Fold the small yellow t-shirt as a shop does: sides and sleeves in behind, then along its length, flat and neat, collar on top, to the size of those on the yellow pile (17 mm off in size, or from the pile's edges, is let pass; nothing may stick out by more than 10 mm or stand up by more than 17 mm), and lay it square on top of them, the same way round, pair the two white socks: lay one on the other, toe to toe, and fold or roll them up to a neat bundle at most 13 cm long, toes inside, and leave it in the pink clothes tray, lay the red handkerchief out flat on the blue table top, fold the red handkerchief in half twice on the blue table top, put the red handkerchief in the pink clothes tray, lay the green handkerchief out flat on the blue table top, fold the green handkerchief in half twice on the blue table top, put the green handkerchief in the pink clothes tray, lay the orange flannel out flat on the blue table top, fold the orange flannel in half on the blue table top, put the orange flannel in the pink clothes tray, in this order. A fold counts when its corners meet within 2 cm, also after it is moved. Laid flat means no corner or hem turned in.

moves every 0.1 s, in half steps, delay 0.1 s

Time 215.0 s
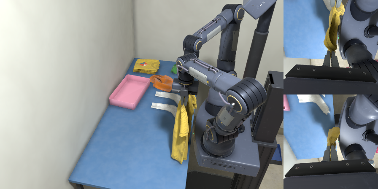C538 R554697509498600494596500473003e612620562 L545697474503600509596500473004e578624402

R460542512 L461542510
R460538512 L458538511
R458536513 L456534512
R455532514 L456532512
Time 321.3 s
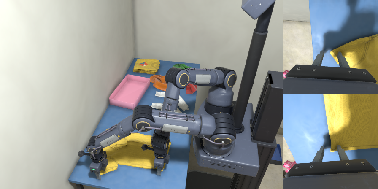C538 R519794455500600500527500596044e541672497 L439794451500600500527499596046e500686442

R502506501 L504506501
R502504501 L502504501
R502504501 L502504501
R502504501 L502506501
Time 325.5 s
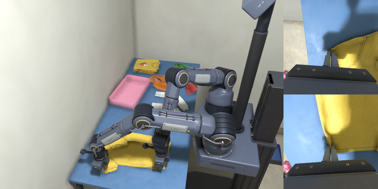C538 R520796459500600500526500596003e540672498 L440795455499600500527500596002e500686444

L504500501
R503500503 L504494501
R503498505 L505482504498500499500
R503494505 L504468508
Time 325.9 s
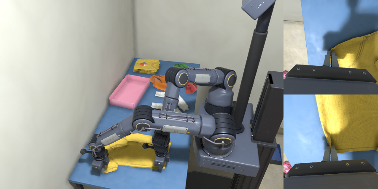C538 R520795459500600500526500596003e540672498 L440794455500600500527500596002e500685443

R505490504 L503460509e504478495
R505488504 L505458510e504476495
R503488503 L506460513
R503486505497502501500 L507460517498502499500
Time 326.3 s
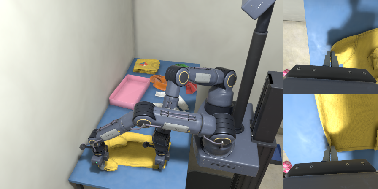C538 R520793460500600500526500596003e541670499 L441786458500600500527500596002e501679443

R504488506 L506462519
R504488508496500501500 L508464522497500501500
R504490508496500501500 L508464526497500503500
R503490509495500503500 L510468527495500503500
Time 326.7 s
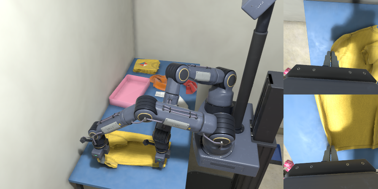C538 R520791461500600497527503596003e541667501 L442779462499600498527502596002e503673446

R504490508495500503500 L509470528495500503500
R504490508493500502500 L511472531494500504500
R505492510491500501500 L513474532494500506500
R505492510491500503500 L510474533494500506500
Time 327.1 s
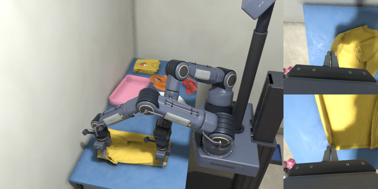C538 R521789463498600492527508596003e541664504 L444773468496600494527507596002e506667451

R505492510491500503500 L511478535492500504500
R505492510491500503500 L511480535492500506500
R504494512491500503500 L513484536492500506500
R504494512491500503500 L513484538494502506500
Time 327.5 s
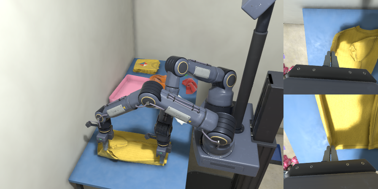C538 R522788465496599486527515595003e541661508 L446769476492599489527513596002e509664458

R504494512491500503500 L513486536494502504500
R505494510491500503500 L513488536492500504500
R505496510491500503500 L514490539492500506500
R505496510491500501500 L512492540494500506500
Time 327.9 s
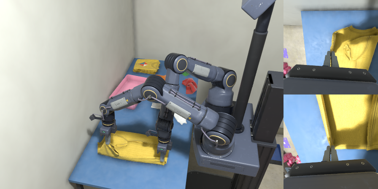C538 R522787467494597478526523594003e540660511 L449766484488598483527519594002e512662465

R504498512491500501500 L512494540494500506500
R505498510491500503500 L513498538492502504500
R505498510491500503500 L513500538492502506500
R505498510491500503500 L513500538494500506500
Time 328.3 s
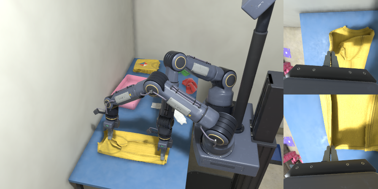C538 R523787469492596472526529592003e539659515 L451766492484596478526525593002e515663473

R504498512491500503500 L513500538494500506500
R504498512491500503500 L513504538492502504500
R505500510491500503500 L513506538492502506500
R503500509491500503500 L511508535494502506500
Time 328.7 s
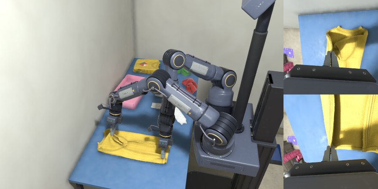C538 R523787471490594466525535590003e538659519 L453767500481595474526530592002e518666481

R505502510491500503500 L511510535494500506500
R505502510491500503500 L513514536492500504500
R506504508491500501500 L512516534492502506500
R504504508489500502500 L511518531494502506500
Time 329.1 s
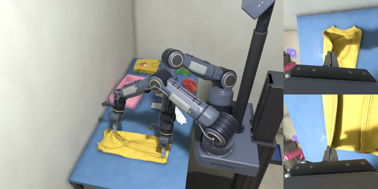C538 R524787473489591460525542588003e537660523 L455770507477592469526536590002e521670488

R504504508489500502500 L511522531494502506500
R505506510491500503500 L511524529492502506500
R504506508491500503500 L512526527492502506500
R504506506489500502500 L510526527494502506500
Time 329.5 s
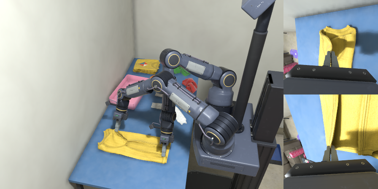C538 R524789475487587453523549584003e534663528 L457776514473590465525542587002e524677495

R504508506489500502500 L507530523494502506500
R504508506491500503500 L506532519492500506500
R503508505493500502500 L508534515494500504500
R501508503495500503500 L506534513497502503500
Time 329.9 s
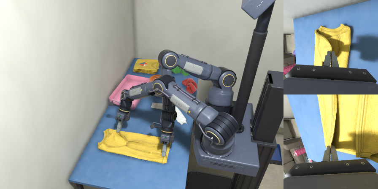C538 R525790477485584447523555581003e532667533 L458782518470587461524547585002e526686500

R502510501e494512498 L505536510e492542499
R504510501e495510496 L504534508e485542493
R502506501498500499500e495510503 L503528503e487534494
R502504501e496508505 L504522501499500502500e494530498
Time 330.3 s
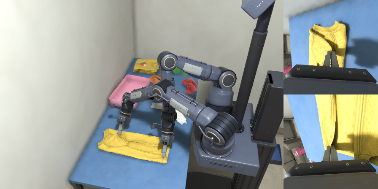C538 R525792477485583446522556580003e531669532 L459790520469586460524548584002e524694499

Re498506506 L502512501
hold
hold
L503498499
hold
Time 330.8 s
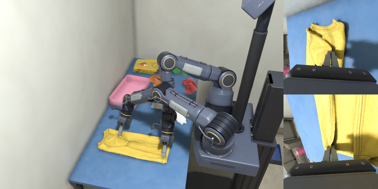C538 R525793477485583446522556579003e531670532 L459792520468586460524548584002e524696499

R501500498
hold
R501500498 L501498496
R501500498 L501498496498500499500
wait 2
R502500501 L503498499
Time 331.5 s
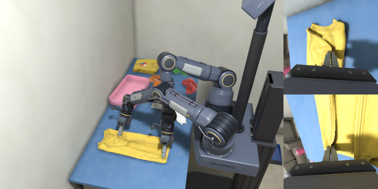C538 R525793477485583446522556579003e531670532 L459792520469586459524548584002e524696499

R503500503
R504500506 L502498501
R504498508
R505498510 L504498501
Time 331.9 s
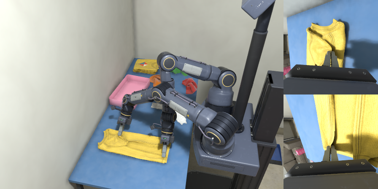C538 R525793478485583446522556579003e531670533 L459792520469586459524549584002e524696499

R505498510 L503498503
R504498508
hold
R502500501
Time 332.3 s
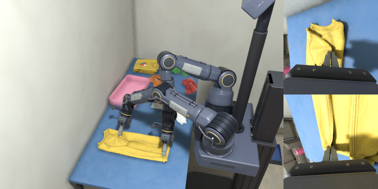C538 R526793480485583446522556579003e531670535 L459792521469586459524549584002e524696500

hold
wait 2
R503498499499500502523 L503496499500500500524
hold
R503498499
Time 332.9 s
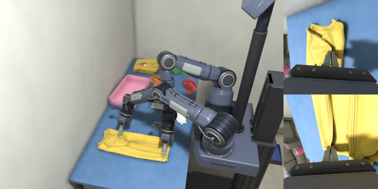C538 R526793480485582445522557579003e531670534 L459791521469586459524548584002e524696500

hold
hold
hold
hold
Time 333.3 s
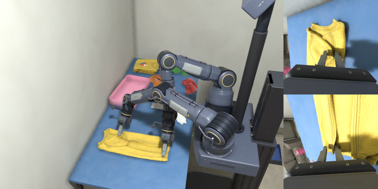C538 R526792480484582445522557579025e531669535 L459791521469586459524549584026e524696500

hold
R505492510 L506488508
R508482522503500499505 L511476518502500501504
R510468533 L514464528
R514458541501502498507 L517458525501502498506
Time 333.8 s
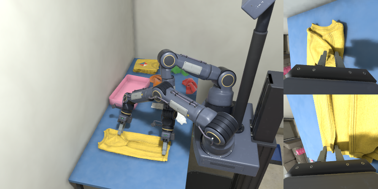C538 R526790483485583446522556580026e533666539 L460788523468586460524548584026e525694501

R514456545506510496500 L516454516504510493500
R514460547514520490500 L515456507508518488504
R514462547519524487500 L513456498511522485500
R514462547519524487504 L514458496512524483500
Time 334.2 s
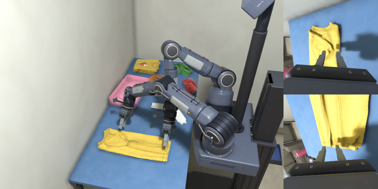C538 R529780494484588454535548580033e540654543 L463778526471590468537542583034e525681498

R513464549519526487500 L511458493512524483500
R514466547520526486500 L511460491510522482504
R512466544520526486500 L510460484510522482500
R512466544519524487504 L510462478512524483500
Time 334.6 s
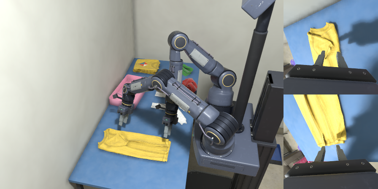C538 R531774503486594468552535578037e549642542 L465771525477595478553531579038e522669489

R511470542519524487500 L510464472512524483500
R511472542519526487500 L508466465512522483505
R510476539520526486500 L505470455512522483500
R511478535519524487504 L503474448510522482500
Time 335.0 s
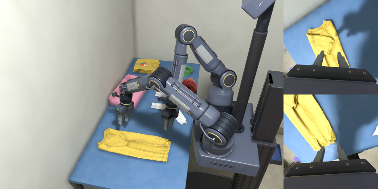C538 R534767512490598483569519570041e557635540 L467764519487599490569517570043e518660475

R508482532518522489500 L500476443510522484500
R509486528516522489500 L500480443509520486500
R506492521513516492500e504496493 L500486451508514488500
R506494515508512494500e501500496 L498490461505510491503
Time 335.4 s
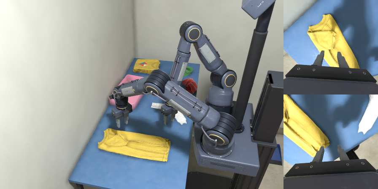C538 R535764519497600497580504559045e560632537 L466759507497600498580504560043e514657461

R504496508505506497500e499500497 L501494479504506495500
R501498503503502499500
L503500499
hold
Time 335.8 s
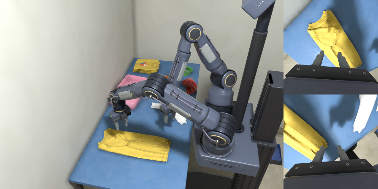C538 R536764520500600500583500556045e560632537 L466759503500600501582499557046e513656458

hold
L503498499
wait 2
R503500499500506500500 L512498489500506500500
R503502499498512499500 L522500478500512500500
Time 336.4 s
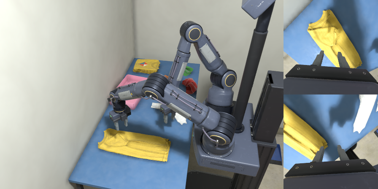C538 R536764520500600500583500556045e560632537 L466759503500600501583500556046e513656457

R503504497498518499500 L536500463501518503500
R504508495498524499503 L547502455503524503500
R504508493498528499500 L556504447504528501500
R503508491496530499500 L560508446503530499500
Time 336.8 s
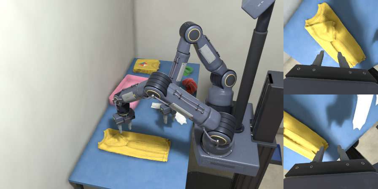C538 R536765519500600499590500543045e559633535 L474759495499600502590500543046e516649448

R501510490496532499500 L563510450502532501500
R501510490496532499500 L567512453502532501503
R502510488497532501500 L569512458502532501500
R502510488497532501500 L570514462502532501500
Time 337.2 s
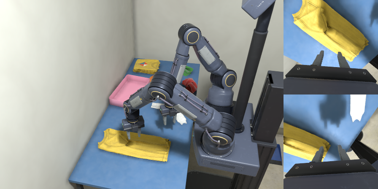C538 R536767517500600496598501518048e557634532 L489762483499600504598500519046e520644440

R500510487497530501500 L574514468504530501500
R499510485497528501500 L578514469503528503500
R496508480499526504500 L584518471503526503500
R495508477499526504500 L585520472503526503500
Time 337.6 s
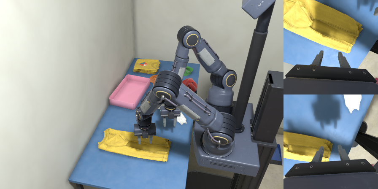C538 R535770514499600495600501499048e556636527 L503765477498600507600502500049e524639437

R495510477499526504500 L585524474503526503500
R495512477498526506500 L577528477503526503500
R496518480498522506500 L560534484501524503500
R497524484499520504500 L546540490501520503500
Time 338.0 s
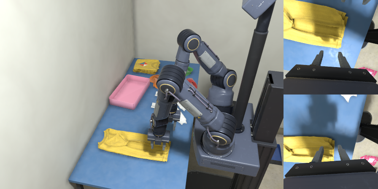C538 R534772509494600495598505480048e555638520 L520771472498600510598504480049e527638448

R502540488499512504500 L530550498501512503500
R507556492 L520556504501504503500
R510554495501500503500 L509550505501500504500
R510544495 L504542506
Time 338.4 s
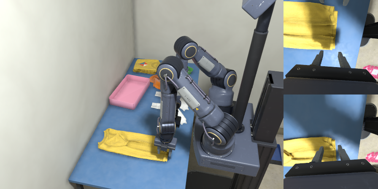C538 R534782507492600495596506473048e548647514 L525782471497599511596506473049e529647477

R506522496 L503522503
R503506499
hold
L502500501
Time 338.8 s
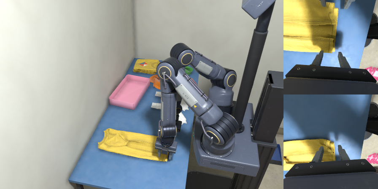C538 R535786506491600495596507473048e547650512 L526786472496599511596507473049e529651482

hold
hold
hold
L502500501
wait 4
Le495498490
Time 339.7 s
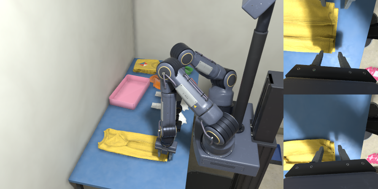C538 R535786506491600495596507473048e547650512 L526786472496599511596507473049e529652482

Le488496479
R502504501 L503504499e487502483
R502514501 L504512501e487514500
R500520500 L503520503e489522513
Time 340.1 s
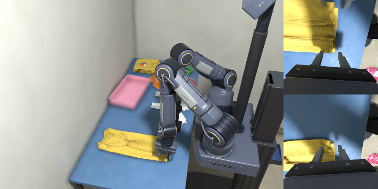C538 R535787506491600495596507473048e546651512 L526788472496599511596507473049e527652480

R500520500 L504520501e492526518
R502522501 L504520501e494526517
R502522501 L504520501
R500516500 L502516501
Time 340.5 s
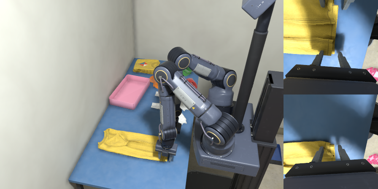C538 R535792506491600495596507473048e543656511 L526792472496599511596507473049e525658484

L502508501
R502500501
hold
hold
hold
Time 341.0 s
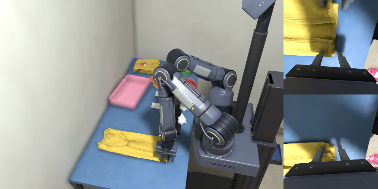C538 R535793506491600495596507473048e542656511 L526793473496599511596507473049e525659485

hold
R502500501 L502500501
R502502501 L502502501
R503504499 L502504501
R501504498 L502504501
R500504500 L500504500
R502504501 L500504500
